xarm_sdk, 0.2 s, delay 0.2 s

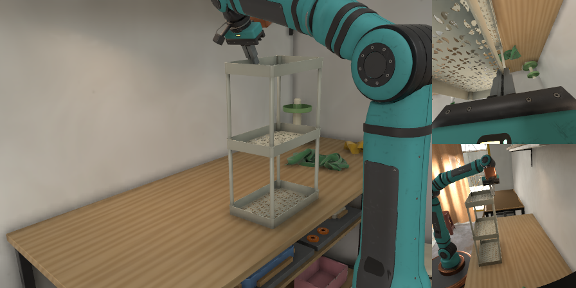R 520 -365 460, -6 -54 -84, 99 -16 4, 2. Base. Camera -16 685 518, 53 -81 -26, -84 -54 -4
arm.set_servo_cartesian([520.0, -365.2, 459.8, 177.6, 33.0, 79.3])
arm.set_gripper_position(18)
base.move(0.0, 0.0, 0.0)

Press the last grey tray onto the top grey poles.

arm.set_servo_cartesian([520.8, -365.4, 462.4, 177.0, 32.7, 79.0])
arm.set_gripper_position(0)
base.move(-0.1, -0.2, 0.0)
